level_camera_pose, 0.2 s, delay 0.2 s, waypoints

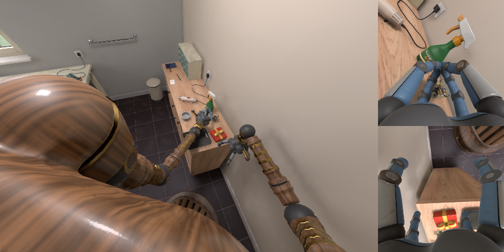R 325 880 374, 0 100 0, -85 0 52, 195, tips 0 -110 179, 109 0 179, 0 109 179, -109 0 179. L 168 858 759, 45 13 89, -8 -98 18, 4, tips 0 12 178, 11 0 178, 0 -12 178, -11 0 178. Camera 967, 0 82 57, 100 0 0
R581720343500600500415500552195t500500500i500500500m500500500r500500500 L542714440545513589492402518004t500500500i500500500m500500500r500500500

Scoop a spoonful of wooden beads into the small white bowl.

L540715441548510587482404521000t500489493i483502490m500515490r517500489
